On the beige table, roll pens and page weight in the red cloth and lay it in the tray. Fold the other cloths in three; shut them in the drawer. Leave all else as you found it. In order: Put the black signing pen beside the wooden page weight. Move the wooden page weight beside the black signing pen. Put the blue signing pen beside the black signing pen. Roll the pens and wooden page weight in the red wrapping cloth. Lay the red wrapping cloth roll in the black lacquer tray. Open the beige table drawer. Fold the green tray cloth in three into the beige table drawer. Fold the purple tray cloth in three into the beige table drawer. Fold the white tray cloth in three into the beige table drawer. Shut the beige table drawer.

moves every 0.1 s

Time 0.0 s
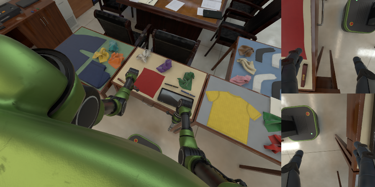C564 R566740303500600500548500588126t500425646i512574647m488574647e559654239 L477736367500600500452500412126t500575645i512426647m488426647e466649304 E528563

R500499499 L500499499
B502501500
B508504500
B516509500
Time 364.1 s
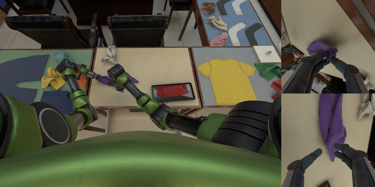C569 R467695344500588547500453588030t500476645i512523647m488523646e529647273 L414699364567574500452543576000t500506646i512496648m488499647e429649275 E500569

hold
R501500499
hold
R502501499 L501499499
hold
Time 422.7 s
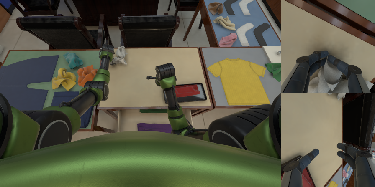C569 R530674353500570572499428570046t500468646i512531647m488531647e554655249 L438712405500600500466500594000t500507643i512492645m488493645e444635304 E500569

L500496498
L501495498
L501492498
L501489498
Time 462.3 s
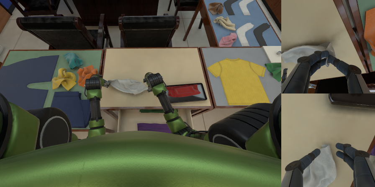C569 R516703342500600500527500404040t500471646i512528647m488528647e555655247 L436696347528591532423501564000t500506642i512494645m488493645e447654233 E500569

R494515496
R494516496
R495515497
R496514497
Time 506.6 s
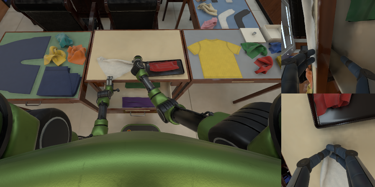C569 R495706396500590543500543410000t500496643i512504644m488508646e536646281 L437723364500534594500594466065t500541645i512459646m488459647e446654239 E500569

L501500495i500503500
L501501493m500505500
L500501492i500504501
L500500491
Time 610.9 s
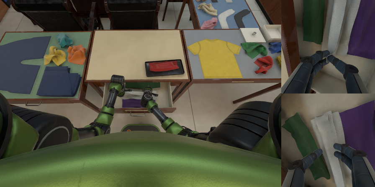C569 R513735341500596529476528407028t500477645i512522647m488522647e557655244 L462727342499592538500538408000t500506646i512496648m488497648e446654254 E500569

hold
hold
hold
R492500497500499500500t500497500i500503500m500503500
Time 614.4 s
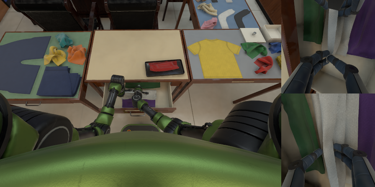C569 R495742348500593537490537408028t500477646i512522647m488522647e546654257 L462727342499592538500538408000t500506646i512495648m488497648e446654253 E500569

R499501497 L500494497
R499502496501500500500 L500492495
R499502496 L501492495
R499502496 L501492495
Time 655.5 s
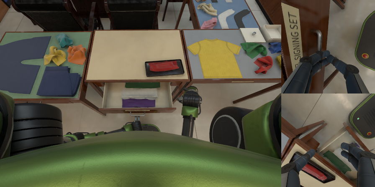C569 R575690320500597526436520425066t500458645i512541647m488541647e547646209 L493741286500576565500565424000t500505645i512496646m488496646e419651240 E500569

L500502503
L501503507
L501502512
L500501515
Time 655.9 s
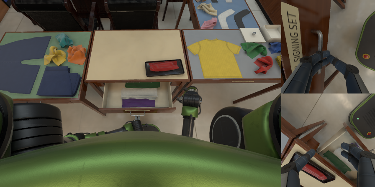C569 R575690320500597526436520425066t500458645i512541647m488541647e547646209 L493742288499576565500565424000t500505645i512497646m488497646e420651239 E500569

L500500520
L500500523
L500500527
L500500530
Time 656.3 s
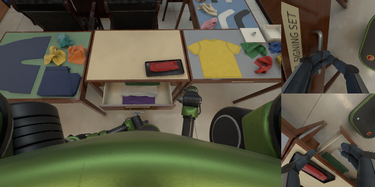C569 R575690320500597526436520426066t500458645i512541647m488541647e547646209 L493742296500576565500565424000t500505645i512497646m488497646e424652237 E500569

L500500534
L499500536
L499500537
L499499538
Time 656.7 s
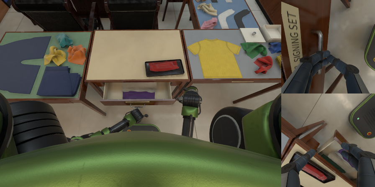C569 R575690320500597526436520426066t500458645i512541647m488541647e547646209 L493742307500576565500565424000t500505645i512497646m488497646e430653237 E500569

L500499538
L500499538
L500499538
L500499538
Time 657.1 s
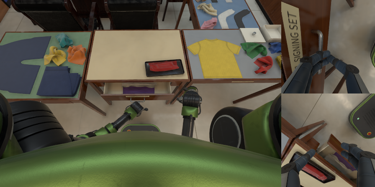C569 R575690320500597526436520426066t500458645i512541647m488541647e547646209 L493742320500576565500565424000t500505645i512497646m488497646e437654240 E500569

L500499538
L499499538
L499499537
L499500535
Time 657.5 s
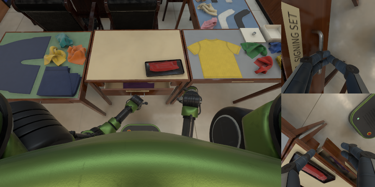C569 R575690320500597526436520425066t500458645i512541647m488541647e547646209 L493742332500576565500565424000t500505645i512497646m488497646e443655246 E500569

L500500533
L500499530
L500499527
L500499524
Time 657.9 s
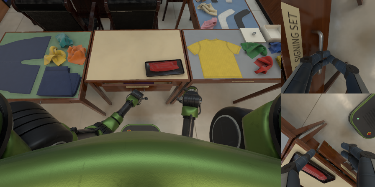C569 R575690320500597526436520425066t500458645i512541647m488541647e547646209 L493742342500576565500565424000t500505645i512497646m488497646e448655252 E500569

L499499521
L499500517
L499499511
L499500506
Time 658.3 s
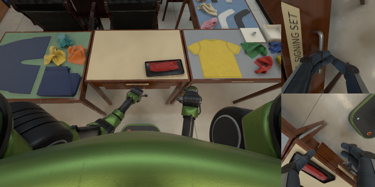C569 R575690320500597525436520425066t500458645i512541647m488541647e547646208 L493742347500576565500565424000t500505645i512497646m488497646e450654257 E500569

hold
hold
hold
L500500503
L500500506
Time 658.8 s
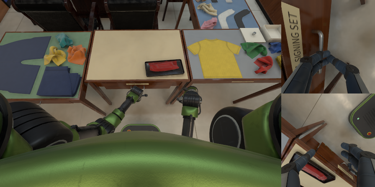C569 R575690320500597526436520425066t500458645i512541647m488541647e547646209 L493742348499576565500565424000t500505645i512497646m488497646e451654257 E500569

L500499509
L500499509
L500500508
L500500507
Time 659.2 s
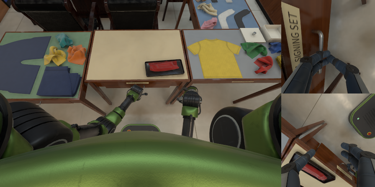C569 R575690320500597525436520425066t500458645i512541647m488541647e547646208 L493742350499576565500565424000t500505645i512497646m488497646e452654259 E500569

L500500505
hold
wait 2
L500499501
L500499502
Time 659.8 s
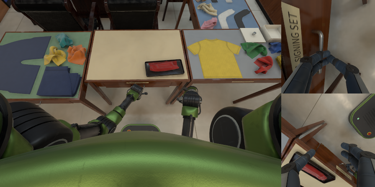C569 R575690320500597525436520425066t500458645i512541647m488541647e547646208 L493742351499576565500565424000t500505645i512497646m488497646e452653261 E500569

L500500503
L500500503
hold
hold
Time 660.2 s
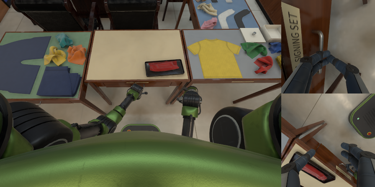C569 R575690320500597525436520425066t500458645i512541647m488541647e547646208 L493742352499576565500565424000t500505645i512497646m488497646e453653261 E500569

hold
L500500501
L500500502
hold
L500500502
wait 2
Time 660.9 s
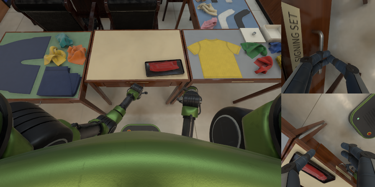C569 R575690320500597526436520425066t500458645i512541647m488541647e547646209 L493742353499576565500565424000t500505645i512497646m488498646e453653262 E500569

Rt500496500i500504500m500504500 L500499497t500498499
Rt500488500i500513500m500513500 L500499491t500500499i500498500m500498501
R499499500t500480500i500520500m500520500 L499498485t500504500i500495500m500494500
Rt500475500i500525500m500522500 L497496480t500505501i500495500m500494500
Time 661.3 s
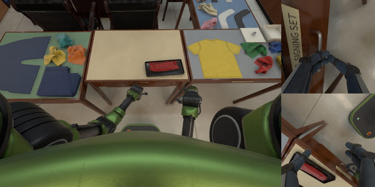C569 R575690320500597525436519425097t500442646i512557647m488556647e547646208 L493741350499576565500565424000t500507644i512494646m488494646e452654260 E500569

Rt500479500i500518500m500521499 L495494478t500513501i500487500m500487500
Ri500513499m500514499 L493492476t500513501i500487501m500487501
Rt500495500 L492490475501500500500
Ri500503500 L490488474
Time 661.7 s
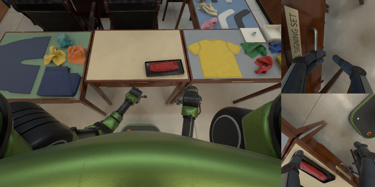C569 R575690320500597525436519425126t500425646i512574646m488574646e547646208 L491739342499576565500565424022t500520646i512482647m488481647e448654253 E500569

L489487474501500500500
L488486475t500503500i500496500m500496500
L486485478501500500500t500511500i500488500m500488500
L485483480t500519500i500480500m500481500
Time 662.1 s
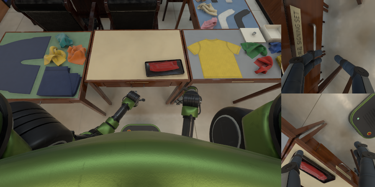C569 R575690320500597525436520425126t500425646i512574647m488574646e548646209 L487734335500575566500566425037t500528646i512474647m488474647e442655244 E500569

L484481483501500500500t500519500i500480500m500480500
L483480484
L482480485501499500500
L482480485
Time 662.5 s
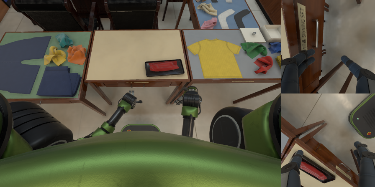C569 R575690320500597526436520425126t500425646i512574647m488574646e548646209 L481728329499575566500566425068t500543646i512458647m488457647e437654236 E500569

L482480485501500500500
L483480486501500500500
L482480485
L483480486
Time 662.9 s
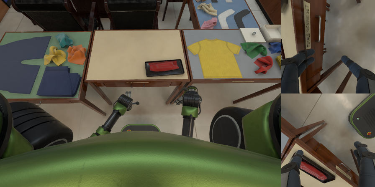C569 R575690320500597526436520425126t500425646i512574647m488574646e548646209 L475721325500574567501567426069t500543646i512457647m488457647e433652228 E500569

L483480486501500500500
L483480487t500505500i500496500m500496500
L484480489t500513500i500487500m500488500
L485480491501500501500t500521500i500480500m500480500
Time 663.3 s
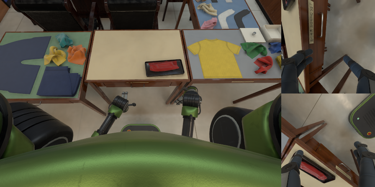C569 R575690320500597526436520425126t500425646i512574647m488574646e548646209 L470715321500574567501567426086t500552646i512449647m488449647e431650221 E500569

L486481493502500501500t500525499i500475499m500475499
R501500500 L486481494t500519499i500480499m500480499
L487481494i500489499
L487481494501500500500
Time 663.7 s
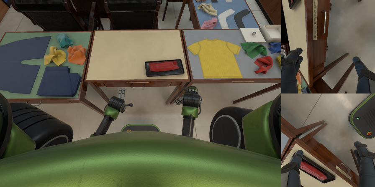C569 R575690320500597526436520425126t500425646i512574647m488574646e548646209 L465708319499573568500568427126t500575645i512426646m488426646e430648216 E500569

L487481495
L487481495502499500500
L486481495
L487481495
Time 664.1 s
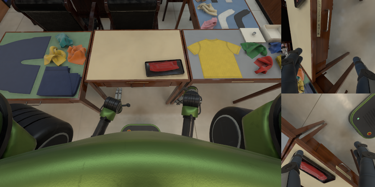C569 R575690321500597526436520425126t500425646i512574647m488574646e547646209 L461702317499572569500569428126t500575645i512426646m488426646e430646211 E500569

L487481495501500500500
L487481494501500500500
L487481494502500500500
L487481494
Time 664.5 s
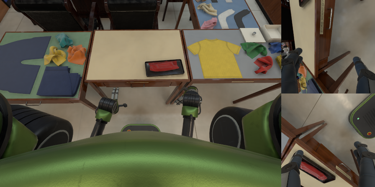C569 R575690321500597526436520425126t500425646i512574647m488574646e547646209 L457696315500571570501570429126t500575645i512426646m488426646e432644207 E500569

L487481495
L487482496501500500500
L491487497
L495493498
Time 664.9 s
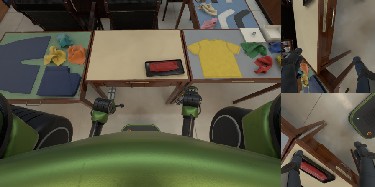C569 R575690321500597526436520426126t500425646i512574647m488574646e547646209 L453691314500570571501571430126t500575645i512426646m488426646e435643203 E500569

hold
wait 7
L500500501
hold
hold
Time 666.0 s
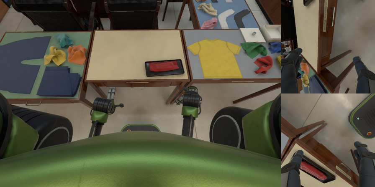C569 R575690321500597526436520425126t500425646i512574647m488574646e548646209 L453690314500570571501571430126t500575645i512426646m488426646e435643203 E500569

L500500500
hold
hold
hold
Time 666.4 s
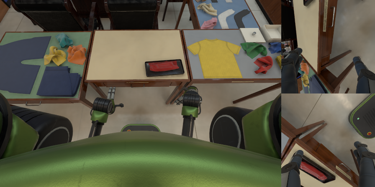C569 R575690321500597526436520425126t500425646i512574647m488574646e548646209 L453690314499570571501571430126t500575645i512426646m488426646e435643203 E500569

hold
hold
hold
hold
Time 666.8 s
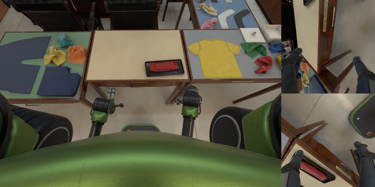C569 R575690321500597526436520425126t500425646i512574647m488574646e548646209 L453690314499570571501571430126t500575645i512426646m488426646e435643203 E500569

done
